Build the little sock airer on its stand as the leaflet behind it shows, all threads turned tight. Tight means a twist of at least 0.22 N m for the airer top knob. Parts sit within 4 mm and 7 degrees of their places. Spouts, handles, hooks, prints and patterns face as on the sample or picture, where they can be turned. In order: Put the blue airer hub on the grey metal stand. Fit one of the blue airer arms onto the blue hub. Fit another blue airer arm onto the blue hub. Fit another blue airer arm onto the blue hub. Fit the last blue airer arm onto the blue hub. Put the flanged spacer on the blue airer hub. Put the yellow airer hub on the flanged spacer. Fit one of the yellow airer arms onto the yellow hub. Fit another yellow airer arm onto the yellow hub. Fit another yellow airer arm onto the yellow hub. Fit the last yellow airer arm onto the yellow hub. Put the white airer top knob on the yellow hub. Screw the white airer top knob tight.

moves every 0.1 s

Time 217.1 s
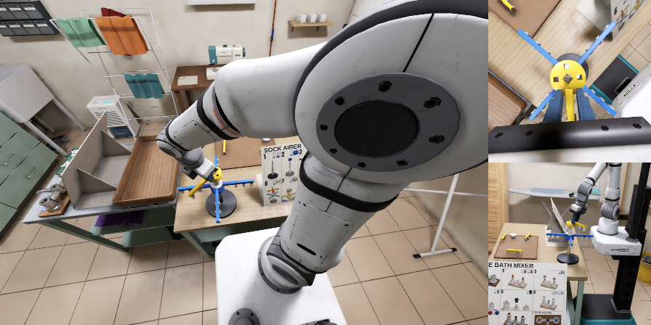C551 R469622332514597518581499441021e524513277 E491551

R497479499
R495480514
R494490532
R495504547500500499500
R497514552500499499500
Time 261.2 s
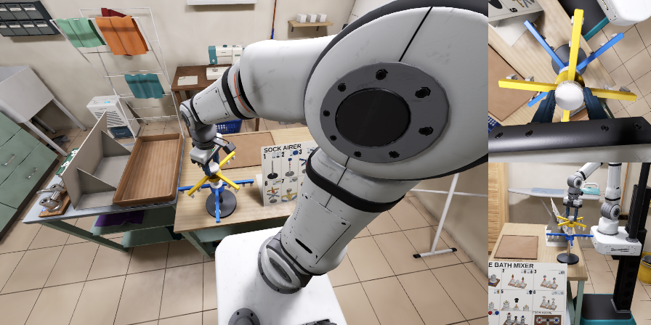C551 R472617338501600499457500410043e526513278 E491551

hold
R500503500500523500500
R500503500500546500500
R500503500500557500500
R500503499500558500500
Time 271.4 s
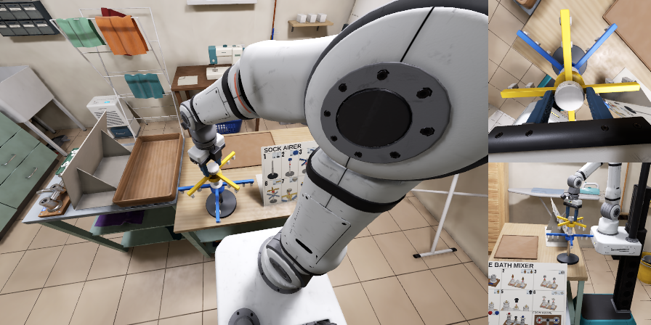C551 R472617338501600500558500581053e526513278 E491551

R500500500500496500500
R500500500500478500500
R500500500500457500500
R500500500500446500500
R500499500500444500500
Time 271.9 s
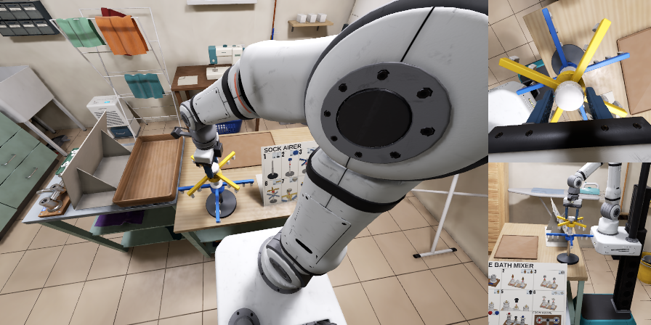C551 R472617338501600500502500600053e526513278 E491551

R500499499500443500500
R500500500500443500500
R500500500500443500500
R500500500500444499500
R500500500500444499500
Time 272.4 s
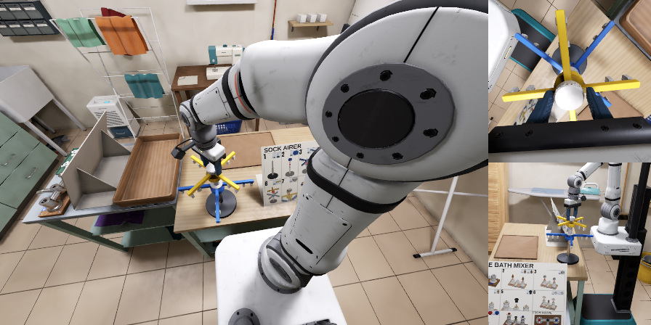C551 R472617337501600500416501555053e526513277 E491551

R500500500500443500500
R500500500500443500500
R500500500500443500500
R500500500500444499500
R500500500500444499500
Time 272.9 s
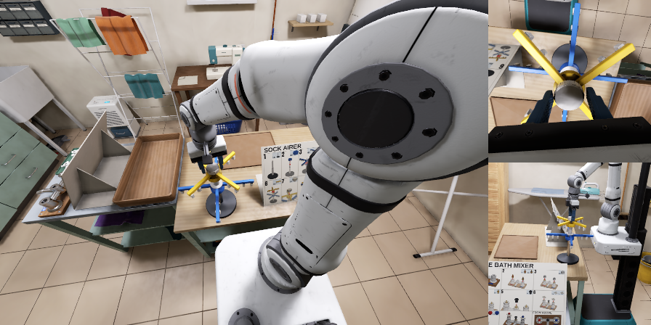C551 R472617338501600500409501458053e526513278 E491551

R500500500500443500500
R500499500499443500500
R500499500500444500500
R500500500500444500500
R500500500500443500500
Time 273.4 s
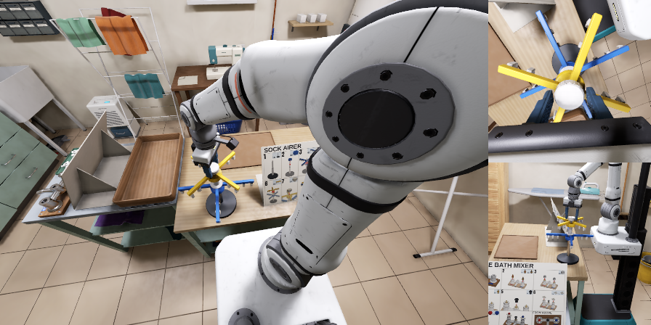C551 R472617338500600500478500403053e527513277 E491551

R500500500500443499500
R500500500500443499500
R500500500500444500500
R501500500500444500500
R501500500500443500500
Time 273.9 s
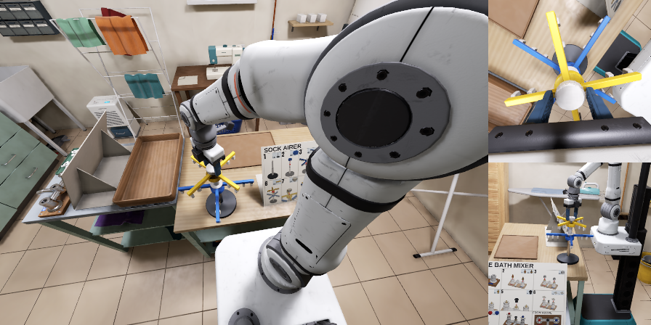C551 R472617338501600500578499437053e526513278 E491551

R500499500500443500500
R500499500500444500500
R500500500500444500500
R500500500500446500460
R500500500500463500460
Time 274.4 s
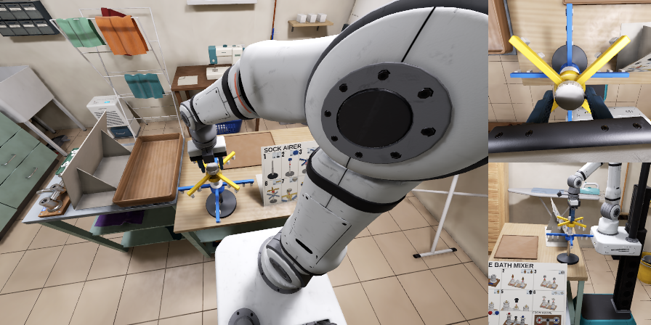C551 R472617338501600500596499529052e526513278 E491551

R500500500500482500460
R500500500500494500460
R499500500500498500490
R499500500500500500490
R499500500500500500490
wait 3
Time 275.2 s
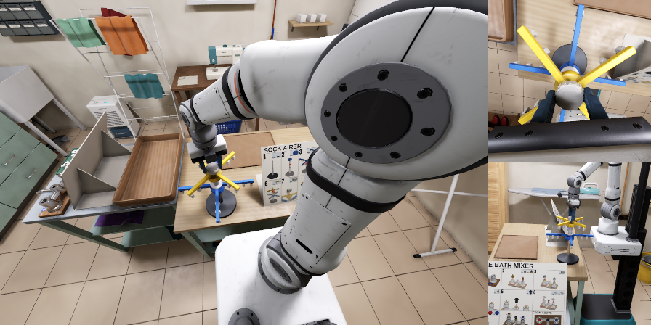C551 R472617338501600500593499538045e526513278 E491551

R499500500500523500500
R499500500500546500500
R499500500500557500500
R499500500500558500500
R499500500500558500500
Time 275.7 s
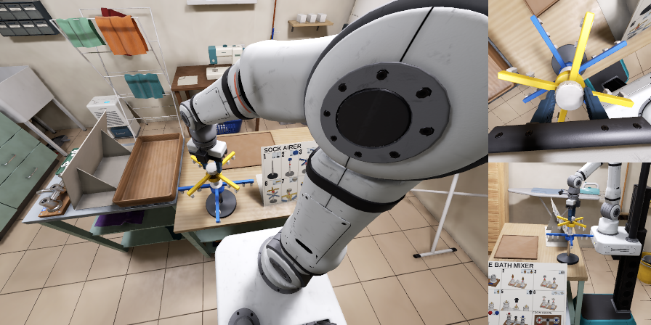C551 R472617338501600499591499459045e526513278 E491551

R499500500500558500500
R499500500500558500500
R499500500500558500500
R499500500500558500500
R499500500500558500500
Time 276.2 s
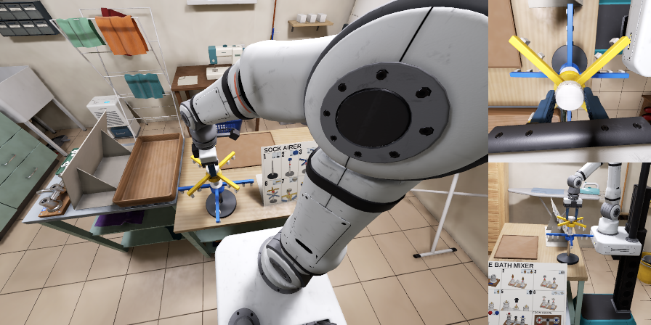C551 R472617338501600499513499401045e526513278 E491551

R499500500500558500500
R499500500501559500500
R499500500501559500500
R499500500500558500500
R499499500501558500500
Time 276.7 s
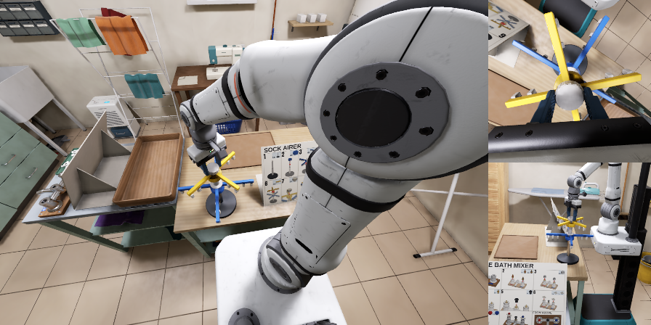C551 R472617337501600499429500430045e526513278 E491551

R499499500501558500500
R499499500501558500500
R499499500500558500500
R499499500500557500500
R499499500501557500500
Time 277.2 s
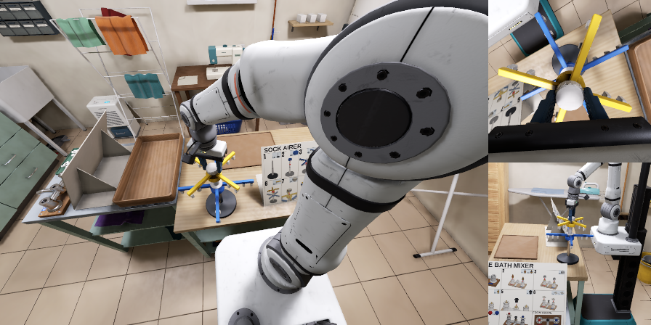C551 R472617337501600499406501534045e526513278 E491551

R499499500501557500500
R500499500500558500500
R500499500500558500500
R500499500500557500500
R500499500500557501500
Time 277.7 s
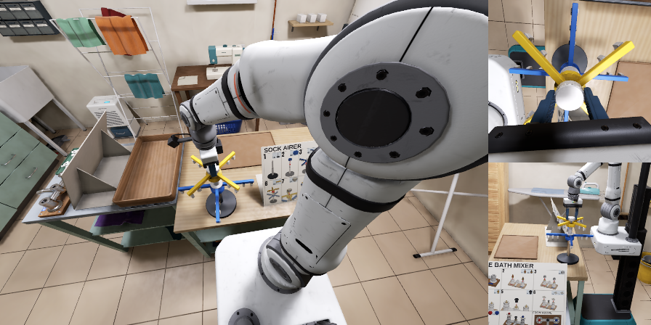C551 R472617337501600499480501598045e526513278 E491551

R500499500500557501500
R500499500500557500500
R500499500500554500500
R500499500501535500500
R500499500500514500500
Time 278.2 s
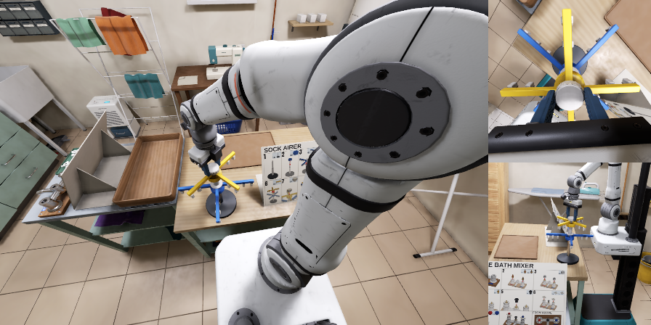C551 R472617337501600499558500582045e526513278 E491551

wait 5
R500498500
hold
hold
R499498500500500500510
R499498500500500500508
hold
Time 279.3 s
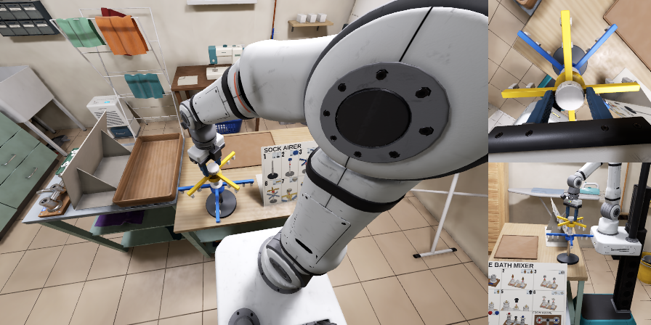C551 R472617338501600499558500581055e526513278 E491551

R501500499
R501500499500488500500
R500500500500466500500
R500500500500450500500
R500500500500444500500
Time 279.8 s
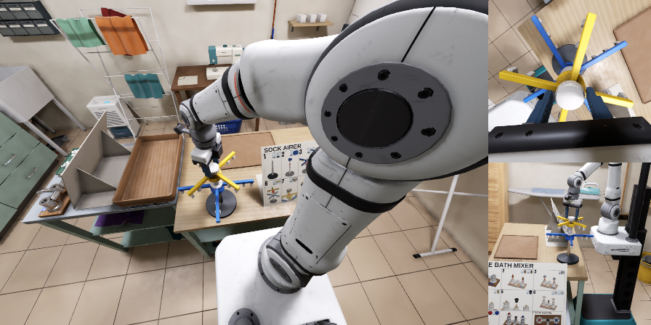C551 R472617338501600499522500598053e526513278 E491551

R500500500500444500500
R500500500500444500500
R500500500500443500500
R500500500500443500500
R500499500500443500500
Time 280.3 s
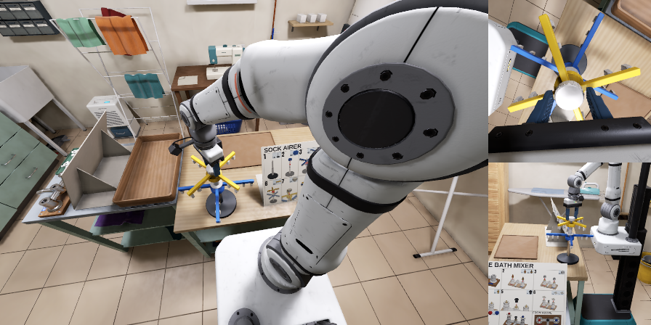C551 R472617337501600500436501577053e527513277 E491551

R500500500500444500500
R500500500500444500500
R501500500500443499500
R500500500500443499500
R500500500500443500500
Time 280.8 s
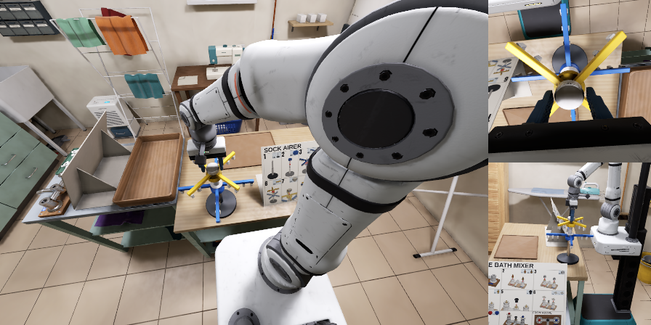C551 R472617337501600500403501477053e526513278 E491551

R500500500500444500500
R500499500500444500500
R500499500500443500500
R500500500500443500500
R500500500500444499500
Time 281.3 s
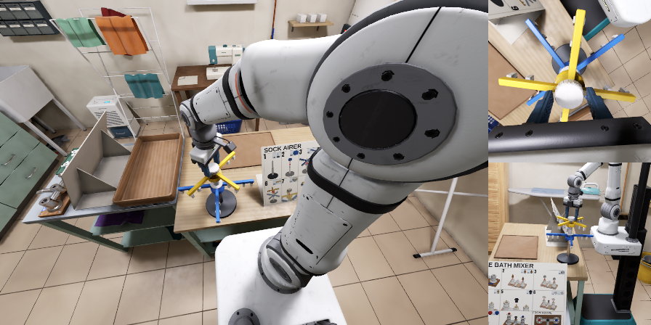C551 R472617338500600500468500405053e527513277 E491551

R500500500500444499500
R500500500500443500500
R501500500500443500500
R500500500500444500500
R500500500500444500500
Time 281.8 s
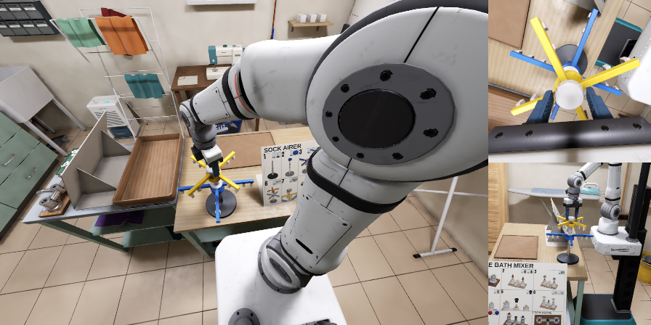C551 R472617338501600500563499423053e526513278 E491551

R500500500500443500500
R500499500500443500500
R500499500500443500500
R500500500500444500500
R500500500500454500460
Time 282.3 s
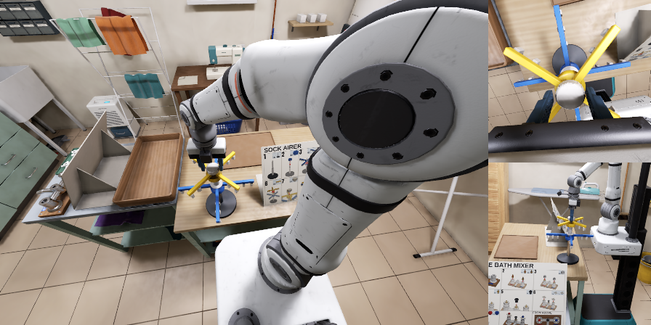C551 R472617338501600500599500513053e527513277 E491551

R500500500500473500460
R500500500500489500460
R500500500500497500460
R499500500500499500490
R499500500500500500490
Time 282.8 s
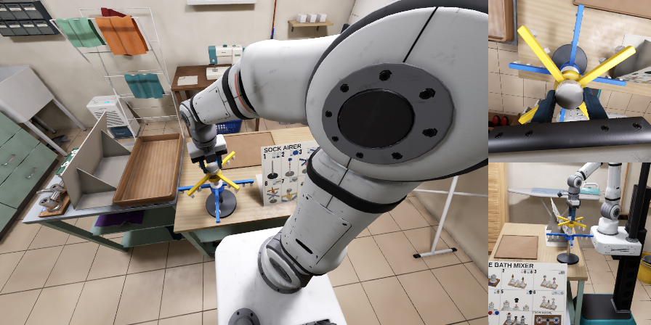C551 R472617338501600500592499538044e526513278 E491551

R499500500500501500490
hold
hold
R499500500500500500500
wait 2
R499500500500523500500
R499500500500546500500
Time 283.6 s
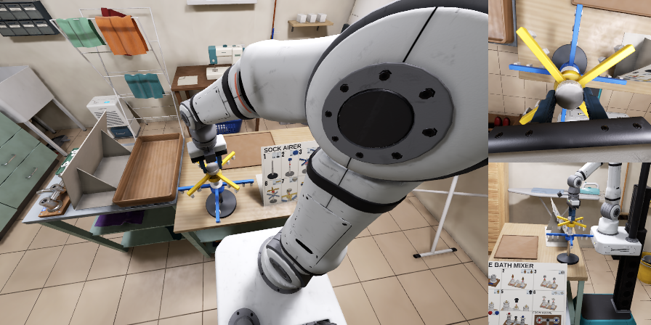C551 R472617338501600500596499528044e526513278 E491551

R499500500500557500500
R499500500500558500500
R499500500500558500500
R499500500500558500500
R499500500500558500500
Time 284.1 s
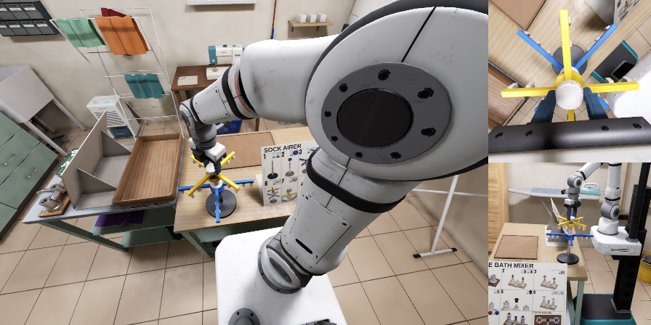C551 R472617338501600499575499434044e526513278 E491551

R499500500500559500500
R499500500500559500500
R499500500501558500500
R499500500501558500500
R499500500501558500500
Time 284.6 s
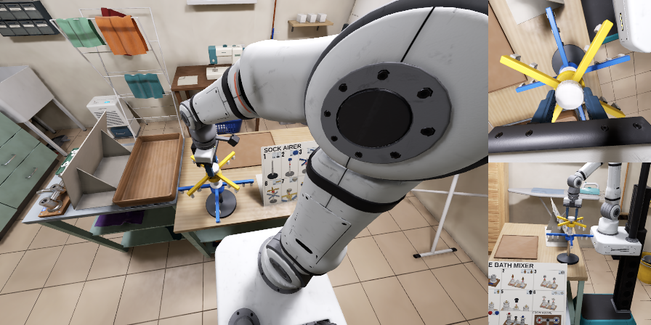C551 R472617337501600499482499402044e526513278 E491551

R499499500501559500500
R499499500501559500500
R499499500501558500500
R499499500501558500500
R499499500501558500500
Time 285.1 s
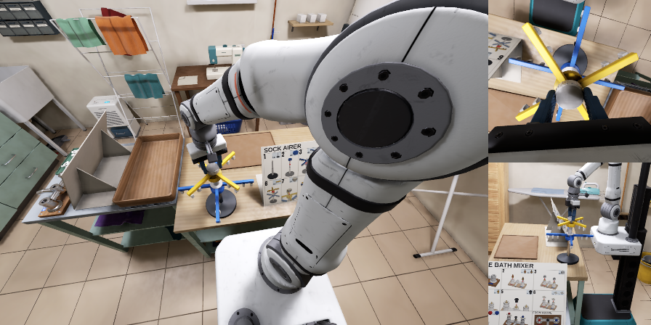C551 R472617337501600499407500464044e526513278 E491551

R499499500500558500500
R499499500500558500500
R499499500500559500500
R499499500500559500500
R499499500500558500500
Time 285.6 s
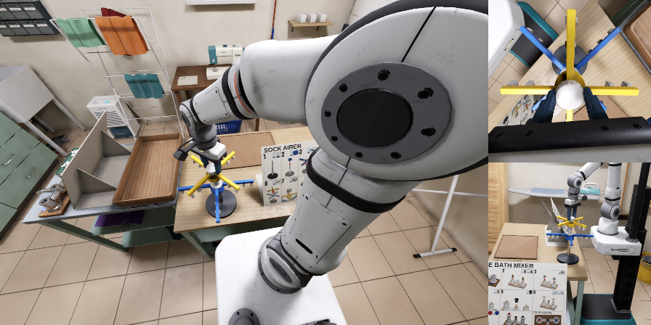C551 R472617337501600499421501561044e526513278 E491551

R499499500500558500500
R499499500500558500500
R499499500501558500500
R499499500501559500500
R499499500501559500500
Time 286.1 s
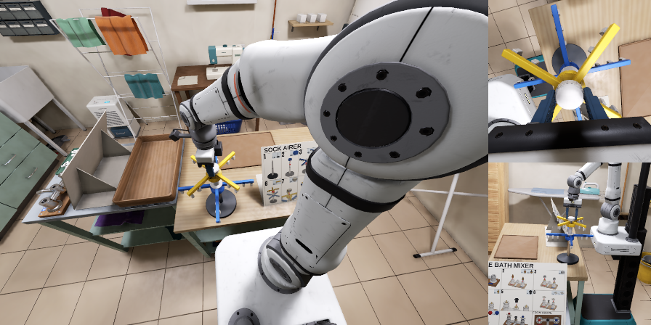C551 R472617337501600499510501599044e526513278 E491551

R499499500501555500500
R499499500501535500500
R499499500501515500500
hold
hold
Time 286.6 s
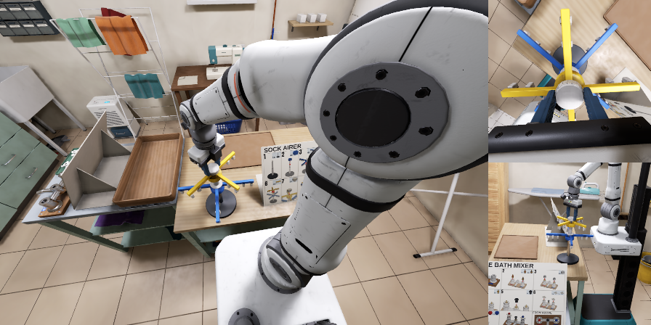C551 R472617337501600499558500581044e526513278 E491551

R499499500501500500510
R499499500501500500509
hold
hold
R500499500500497500500
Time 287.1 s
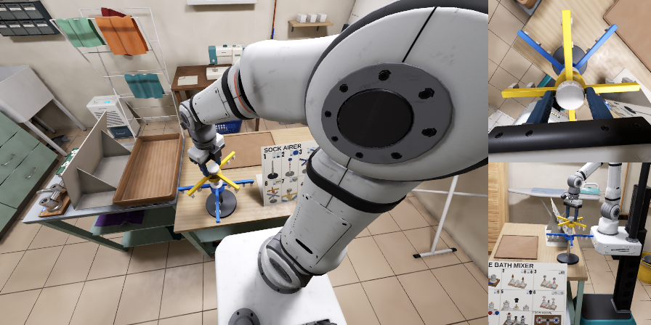C551 R472617338501600500558500582053e526513278 E491551

R501500500500478500500
R500500500500457500500
R500500500500446500500
R500499500500444500500
R500500500500444500500
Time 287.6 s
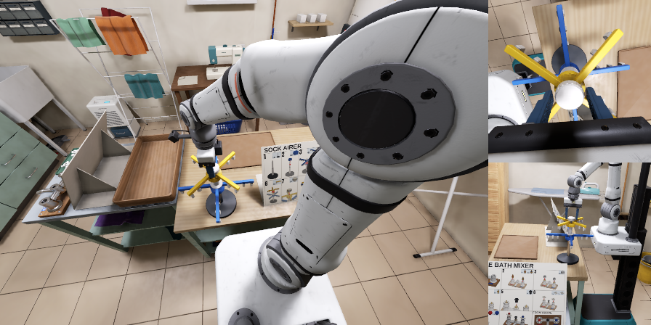C551 R472617338501600500482500598053e527513277 E491551

R500500500500443500500
R500500500500443500500
R500499500500444499500
R500499500500444499500
R500500500500443500500
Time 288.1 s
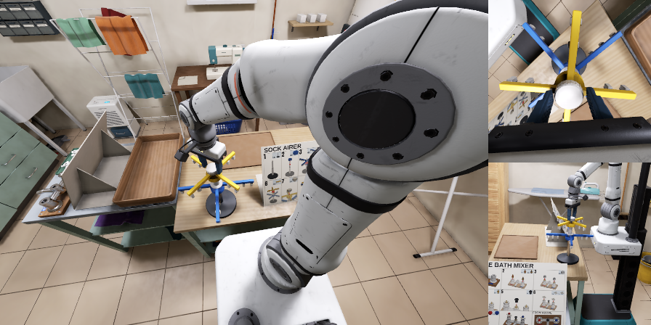C551 R472617338501600500407501537053e527513278 E491551

R501500500500443500500
R501500500500444500500
R500500500500444499500
R500500500500443499500
R500499500500443500500
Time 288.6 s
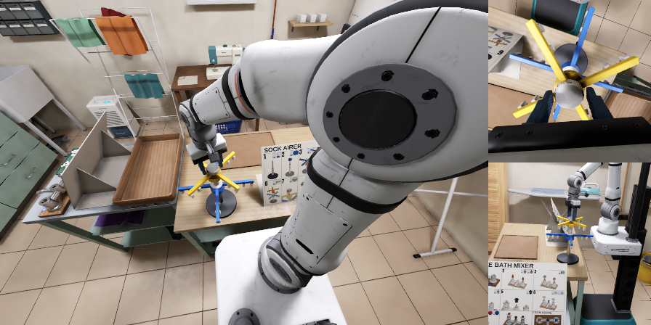C551 R472617337501600500420501440053e527513277 E491551

R500499500499444500500
R500500500500444500500
R500500500500443500500
R500500499500443500500
R500499500500444499500
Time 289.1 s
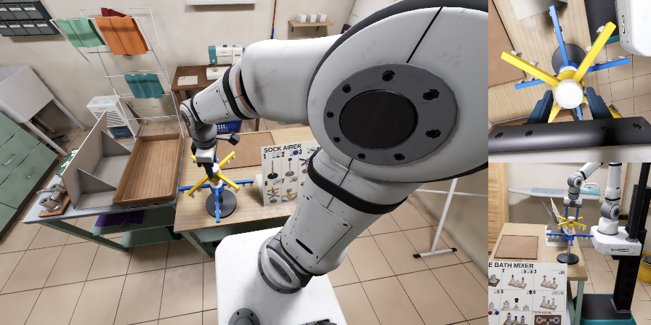C551 R472617337500600499508499400053e527513277 E491551

R500500500500444499500
R500500500500443500500
R500500500500443500500
R500499500500444500500
R500500500500444500500
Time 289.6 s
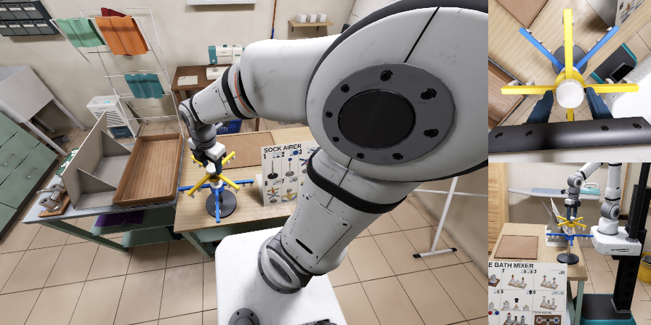C551 R472617337501600500583499445053e527513277 E491551

R500500500500443500500
R500500500500443500500
R500499500500447500460
R500499500500463500460
R500500500500482500460
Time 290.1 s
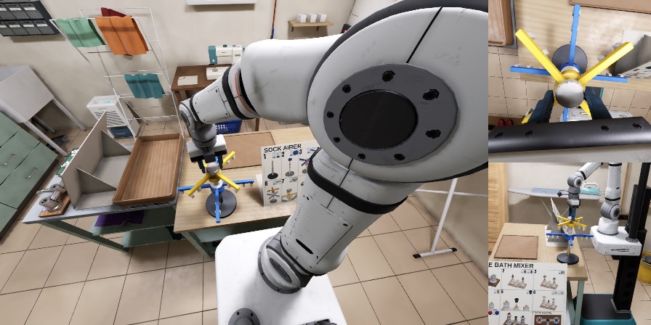C551 R472617337501600500595499532051e527513277 E491551

R500500500500494500460
R499500500500498500460
R499500500500500500490
R499500500500501500490
R499500500500501500490
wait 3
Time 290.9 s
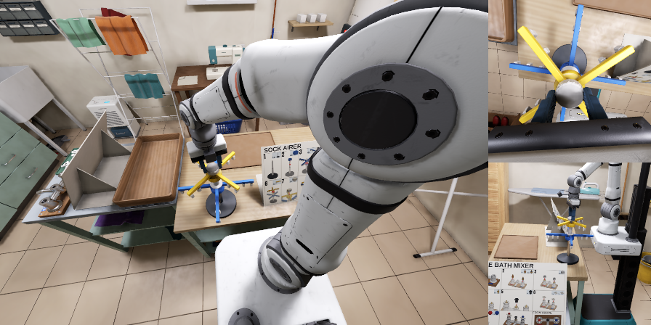C551 R472617337501600500593499537044e527513277 E491551

R499500500500523500500
R499500500500546500500
R499500500500557500500
R499500500500558500500
R499500500500558500500
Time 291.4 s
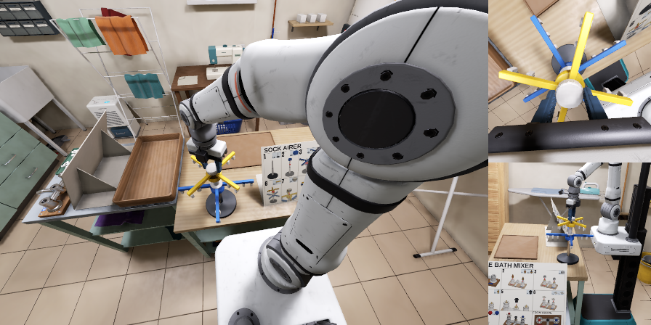C551 R472617337501600499591499459044e526513277 E491551

R499500500501558500500
R499500500501559500500
R499500500500559501500
R499500500500558501500
R499500500501558501500
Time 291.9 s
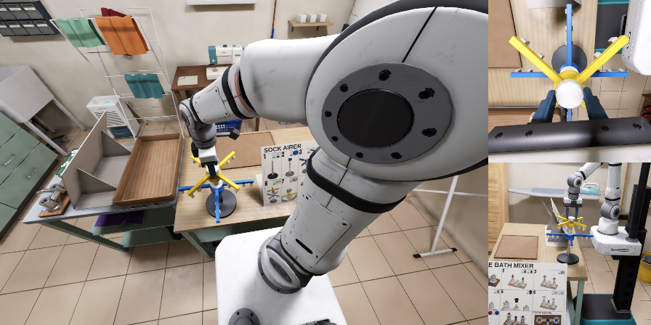C551 R472617337501600499512499401044e526513278 E491551

R499500500501558500500
R499500500501558500500
R499500500501557500500
R499500500501557500500
R499500500501558500500
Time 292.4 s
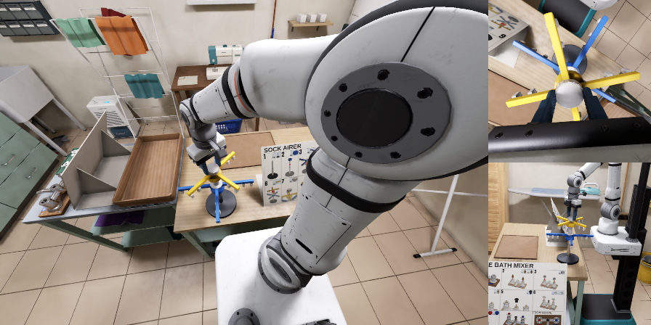C551 R472617338501600499421500438044e526513278 E491551

R499500500501558500500
R499500500501558500500
R499500500501558500500
R499500500500557500500
R499500499500557500500
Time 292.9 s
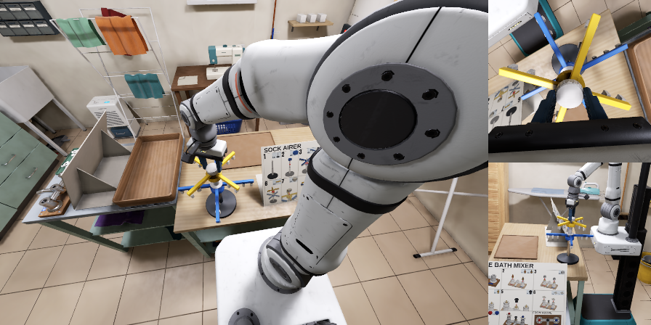C551 R472617338501600500406501535044e527513277 E491551

R499499499500558500500
R499499499500558500500
R499499500500557500500
R499499500500557500500
R499499500500558500500
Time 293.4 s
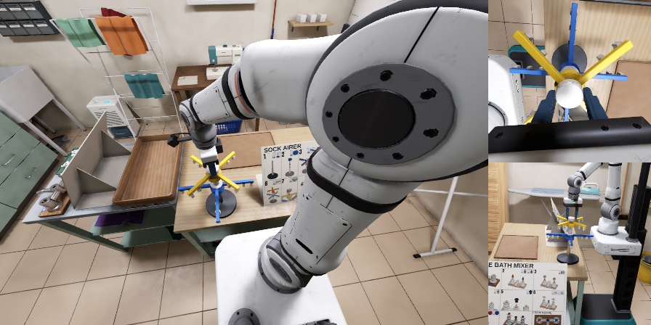C551 R472617338501600500481501598044e526513277 E491551

R499499500500554501500
R499499500500535501500
R499499500500515500500
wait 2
R500498500
R500497500500502500511
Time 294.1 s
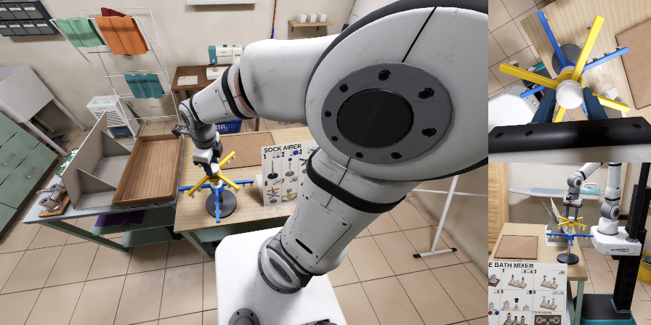C551 R472617338501600499521500598043e526513278 E491551

hold
hold
hold
R500499500500500500520
R500490499
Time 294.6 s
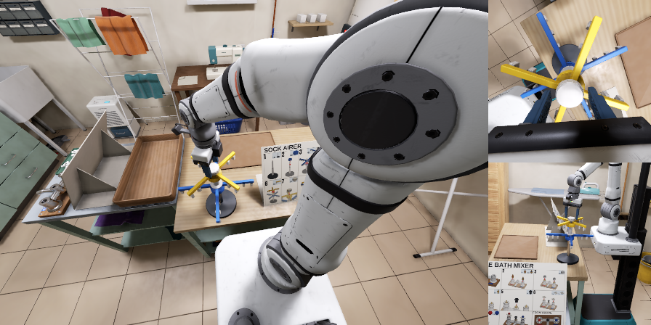C551 R472616338501600499522500598063e527513277 E491551

R501479498
R505469495
R509464491
R514467485
R517473481
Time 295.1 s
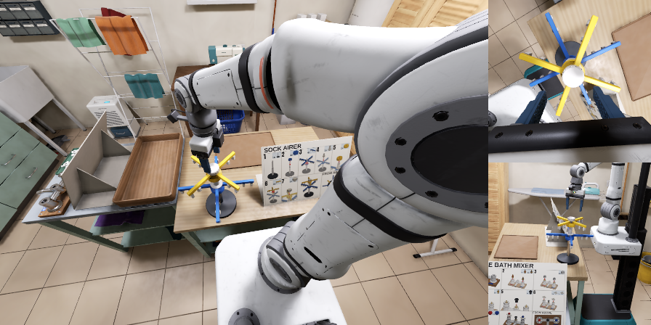C551 R476601334501600500522500598074e534513269 E491551

R515480482
R512486486
R506493493
hold
R500500500
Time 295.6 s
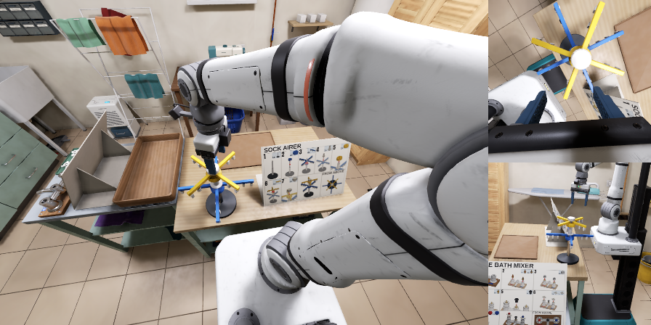C551 R480595328501600500522500598074e541514262 E491551

R500500500
hold
hold
hold
hold
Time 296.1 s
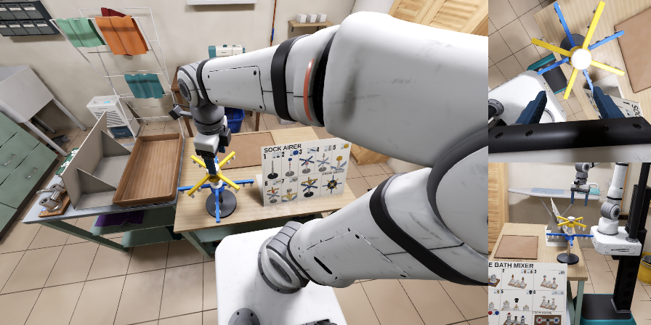C551 R481595328501600499522500598074e541514262 E491551

hold
hold
